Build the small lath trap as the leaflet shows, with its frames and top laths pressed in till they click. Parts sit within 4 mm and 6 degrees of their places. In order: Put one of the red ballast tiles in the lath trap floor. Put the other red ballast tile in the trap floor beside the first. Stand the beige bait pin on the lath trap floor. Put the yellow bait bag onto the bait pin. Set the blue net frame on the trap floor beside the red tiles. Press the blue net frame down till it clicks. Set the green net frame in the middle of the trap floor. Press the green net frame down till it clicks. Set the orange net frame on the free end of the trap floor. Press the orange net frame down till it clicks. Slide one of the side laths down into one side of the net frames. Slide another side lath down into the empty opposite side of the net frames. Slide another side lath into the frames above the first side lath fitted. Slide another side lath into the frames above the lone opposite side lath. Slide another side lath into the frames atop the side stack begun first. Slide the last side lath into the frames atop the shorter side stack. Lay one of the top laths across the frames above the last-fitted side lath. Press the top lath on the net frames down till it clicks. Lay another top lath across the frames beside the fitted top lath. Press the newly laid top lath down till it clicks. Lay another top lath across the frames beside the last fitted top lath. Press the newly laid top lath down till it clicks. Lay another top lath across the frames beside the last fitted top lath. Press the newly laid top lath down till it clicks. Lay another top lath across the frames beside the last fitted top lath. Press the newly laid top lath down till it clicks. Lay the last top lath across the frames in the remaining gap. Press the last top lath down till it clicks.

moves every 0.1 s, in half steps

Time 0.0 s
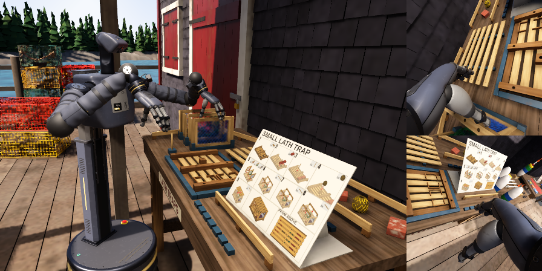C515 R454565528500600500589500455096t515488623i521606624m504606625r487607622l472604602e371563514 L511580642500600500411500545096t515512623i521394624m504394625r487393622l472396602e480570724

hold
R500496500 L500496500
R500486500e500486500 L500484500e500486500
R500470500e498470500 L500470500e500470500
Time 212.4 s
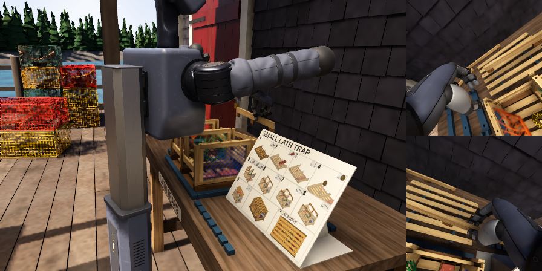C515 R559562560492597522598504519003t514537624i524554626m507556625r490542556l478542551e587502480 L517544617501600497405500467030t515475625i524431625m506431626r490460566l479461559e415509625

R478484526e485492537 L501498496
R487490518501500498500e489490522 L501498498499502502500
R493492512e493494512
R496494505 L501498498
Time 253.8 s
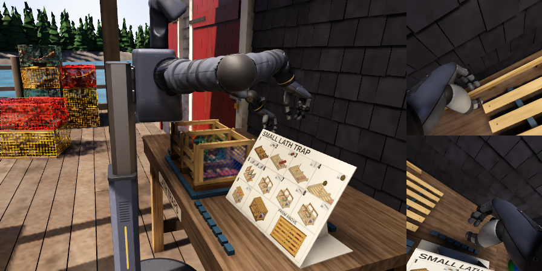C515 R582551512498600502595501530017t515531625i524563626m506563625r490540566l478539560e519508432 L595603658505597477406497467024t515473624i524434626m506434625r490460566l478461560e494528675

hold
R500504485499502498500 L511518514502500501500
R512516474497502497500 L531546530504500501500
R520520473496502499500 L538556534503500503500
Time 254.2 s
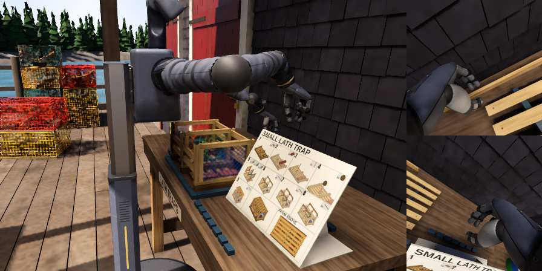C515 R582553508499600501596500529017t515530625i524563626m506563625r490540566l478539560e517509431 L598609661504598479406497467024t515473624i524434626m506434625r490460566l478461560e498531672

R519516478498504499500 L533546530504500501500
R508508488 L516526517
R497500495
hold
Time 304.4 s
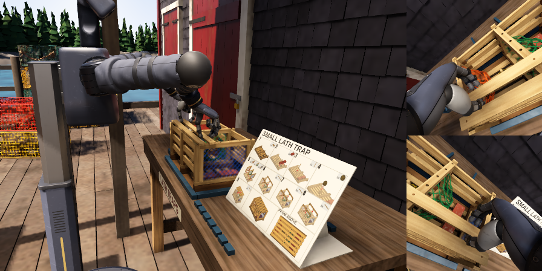C515 R504575536498600499594502534028t515523624i524566626m506566625r490541561l479539556e493507450 L481575601498600498406497466028t515476624i524433626m506434625r490459561l479460556e420508663

R494486498502500494500t500501500i500494500m500495500 L494486498502500494500t500501500i500505500m500505500
R498494499i500494500m500495500 Li500507500m500505500
R500500500i500494500m500495500 Li500506500m500505500
R502508501i500494500m500495500 L502508501i500506500m500505500
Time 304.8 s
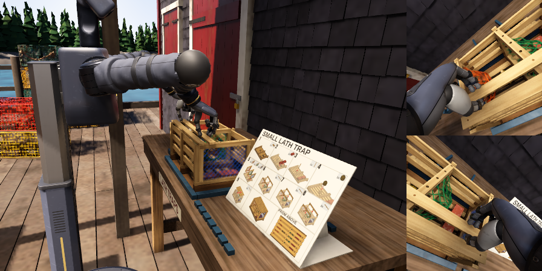C515 R504574536500600500594500534020t515524624i524558626m506560625r490540566l479539560e493507449 L480574601500600499406499466021t515476624i524440626m506440625r490460566l479461560e420507663

R500514500i500494500m500495500 L500514500i500507500m500505500
R498516499i500494500m500495500 L498516499i500506500m500505500
R496520499i500495500m500495500 L496520499i500507500m500505500
R496520499m500495500 L496520499m500506500
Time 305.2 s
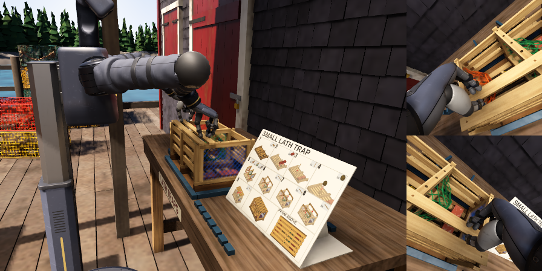C515 R504575536502600501594498533014t515524624i524552626m506554625r490540566l479539560e493508449 L481575601502600499406501466015t515476624i524446627m506446626r490460566l479461560e420509663

Rt500506499i499497498m500499499 Lt500494500i499504498m500502499l500500499
Rt501511498i499495498m500497498r500500499l500500498 L495520496t501488498i498507497m499504498r500500498l500500498
Rt501515497i498493497m500496497r500500497 Lt501484497i498509497m499505497r500500497l500500497
Rt501513497i498492497m500495498l501500497 Lt501487497i498509497m499506498r500500497
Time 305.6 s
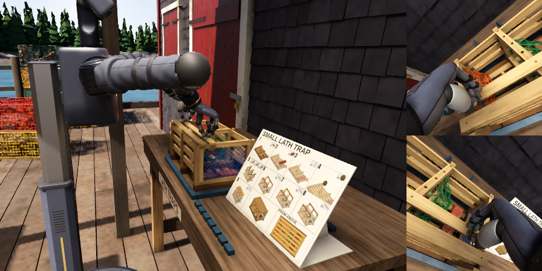C515 R505575536502600501594498533000t516536622i524550625m506549623r490540564l478539558e493508449 L482575601502600499406502466000t516463622i523449626m506452623r490460564l479461557e420509663

Rt501509498m500496499r500500497 Lt501491498m500504498r500500497l501500497
Rr500500497l501501497 Lm500504499r500500497
R489514496t500503499i499495498m500499500r500500498l500500499 L489514496t500497499i499506497m500501499r500500498l500500499
R489504496t499499501i500502500m500505501r500500501l500500501 L489506496t499502501i500498499m500495501r500500501l500500501
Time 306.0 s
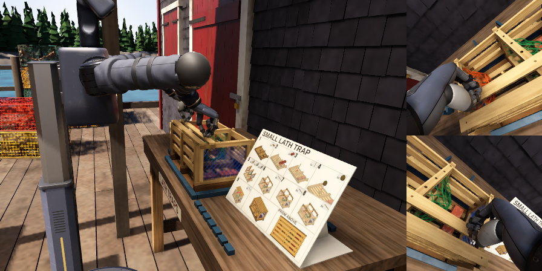C515 R504575536501600501594499533000t516540622i524549625m506548623r490540561l479540556e493508449 L481575601501600499406501466000t516460622i523450625m506453623r490460561l479461555e420509663

R495494496t499492502i501511500m501514502l500500503 L496488499t499508502i501489500m501485502r500500502l500500504
R505484498498500499500t499483503i501519501m501521502r500500502 L506466500t499517503i500481501m501477503
R520480497502500494500i500518500m500517501r500500502l500500502 L523466502499500502500i500482501m500482502r500500502l500500502
R538486495504502491500i499512500r500500502 L535492503499502504500m500490500r500500502l500500501e514488490
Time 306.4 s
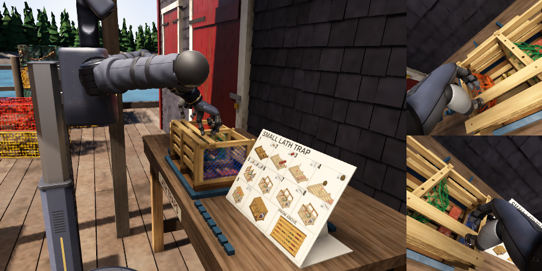C515 R507572535503600501594497533029t515524625i524568625m507569625r490540564l478540559e492507448 L484570601499600498406499466030t515475625i524431626m506431626r490460564l479461559e420506663

R538492495504502491500t500497500i499505500r500500502 L535508503r500500502
R520498497r500500502l501500501 L519508501r500500502
hold
R497500501
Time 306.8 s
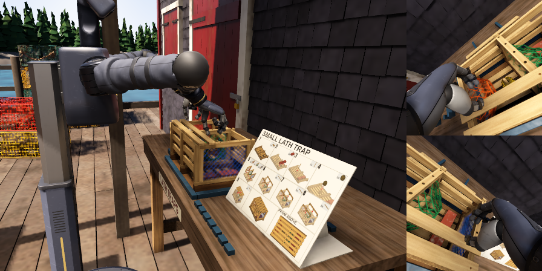C515 R511571535506600502594494533033t515523625i524571626m507570625r490540566l479539560e492507446 L487571601498600498406498467033t515477625i523429626m506429625r490460566l479461559e422506662

hold
hold
hold
B507500500
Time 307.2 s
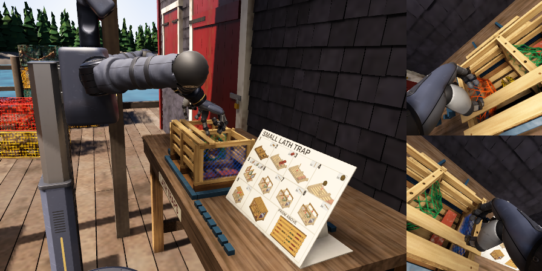C515 R511571535506600502594493533033t515523625i524571626m507570625r490540566l479539560e492507446 L487571601498600498406498467033t515477625i523429626m506429625r490460566l479461559e422506662

B518500501
B530500502
B541500503
B550500503
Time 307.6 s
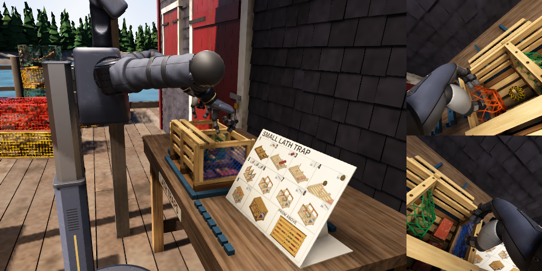C515 R525571540507600502594493533033t515523625i524571626m507570625r490540566l479539560e503507451 L500571607499600498406498467033t515477625i523429626m506429625r490460566l479461559e433506666

B557500504
B560500504
B561500504
B559500504
